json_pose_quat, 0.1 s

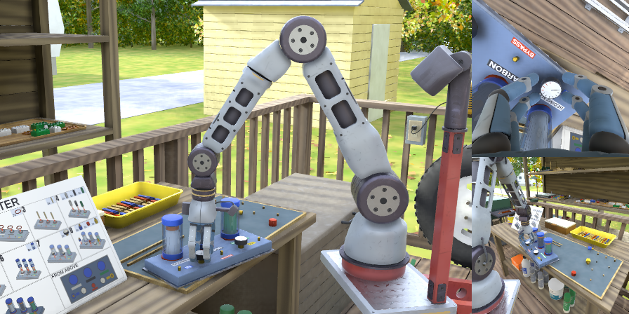R 740 -105 69, 3 1 -100, 26 96 1, 36, tips 18 -25 147, 18 27 146, -18 27 147, -18 -26 147. Base. Camera 914 1265 670, -18 -95 -24, -98 18 1
{"arm": {"position": [0.740, -0.105, 0.069], "rotation": [0.013, 0.134, 0.991, 0.005], "gripper": 0.036, "thumb": [0.018, -0.025, 0.147], "index": [0.018, 0.027, 0.146], "middle": [-0.018, 0.027, 0.147], "ring": [-0.018, -0.026, 0.147]}, "base": [0.000, 0.000, 0.000]}

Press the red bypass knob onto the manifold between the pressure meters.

{"arm": {"position": [0.741, -0.104, 0.070], "gripper": 0.033, "thumb": [0.018, -0.024, 0.147], "index": [0.018, 0.025, 0.146], "middle": [-0.018, 0.025, 0.147], "ring": [-0.018, -0.024, 0.146]}}
